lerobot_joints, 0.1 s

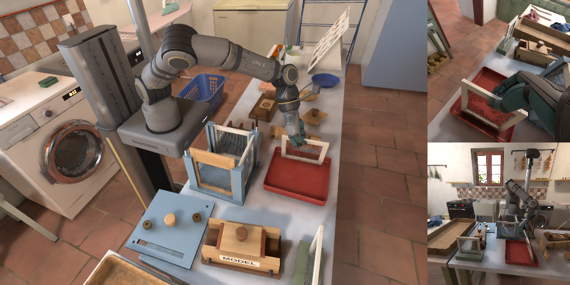R joints 27 45 54 96 -73 62 158, 573 50 142, 43 29 -86, -1 -94 -33, 4, tips 14 30 104, 20 46 106, 5 47 106. Torso joints 571. Base. Camera 582 -548 659, -37 64 -67, 90 41 -10
{"j1.pos": 27.4, "j2.pos": 45.4, "j3.pos": 53.9, "j4.pos": 95.8, "j5.pos": -73.5, "j6.pos": 62.1, "j7.pos": 158.3, "grip.pos": 5, "thumb_x.pos": 13.9, "thumb_y.pos": 29.8, "thumb_z.pos": 104.3, "index_x.pos": 20.3, "index_y.pos": 46.3, "index_z.pos": 106.1, "middle_x.pos": 5.2, "middle_y.pos": 47.1, "middle_z.pos": 106.1, "t1.pos": 571.1, "forward.pos": 0.0, "left.pos": 0.0, "turn_left.pos": 0.0}

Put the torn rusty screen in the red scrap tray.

{"j1.pos": 38.7, "j2.pos": 46.4, "j3.pos": 56.2, "j4.pos": 99.1, "j5.pos": -69.9, "j6.pos": 51.4, "j7.pos": 152.8, "grip.pos": 0, "thumb_x.pos": 14.3, "thumb_y.pos": 37.3, "thumb_z.pos": 102.0, "index_x.pos": 19.4, "index_y.pos": 42.2, "index_z.pos": 104.8, "middle_x.pos": 5.5, "middle_y.pos": 43.6, "middle_z.pos": 104.5, "t1.pos": 571.2, "forward.pos": 0.0, "left.pos": 0.1, "turn_left.pos": 0.0}
